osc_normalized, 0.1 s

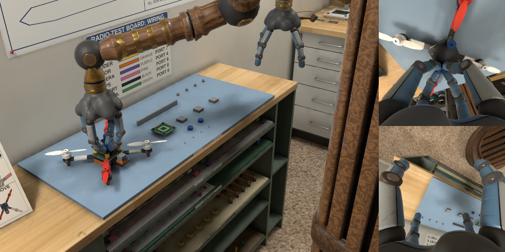R 602 -354 1061, 0 0 -100, 0 100 0, 195, tips 0 -110 179, 109 0 179, 0 109 179, -109 0 179. L 572 387 955, 0 -1 -100, 62 -78 1, 15, tips 0 17 178, 16 0 179, 0 -18 179, -18 1 179. Base. Camera -449 736 1598, 73 -47 -49, -55 -83 -3

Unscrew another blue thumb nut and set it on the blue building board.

[0.000, 0.000, 0.000, 0.000, 0.000, 0.000, -1.00, 0.000, 0.000, 0.000, 0.000, 0.000, 0.000, 0.000, 0.000, 0.000, 0.000, 0.000, 0.000, 0.002, 0.001, 0.000, -0.005, -0.005, 0.328, 1.00, 0.000, 0.000, 0.000, 0.000, 0.000, 0.000, 0.000, 0.000, 0.000, 0.000, 0.000, 0.000, 0.000, 0.000, 0.000]
